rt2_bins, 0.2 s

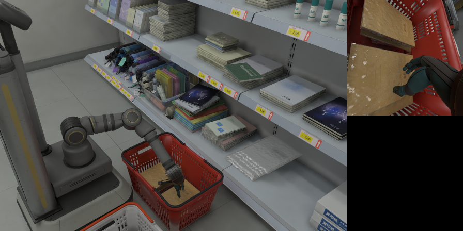R 429 -302 147, -1 -26 -97, 72 67 -19, 48, tips 13 11 104, 18 71 105, 3 71 105. Base. Camera -290 -1165 1378, 51 65 -56, 79 -62 0

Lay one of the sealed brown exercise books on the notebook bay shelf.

0 128 145 131 126 140 172 125 128 128 128 128 126 128 128 128 128 128 128 128
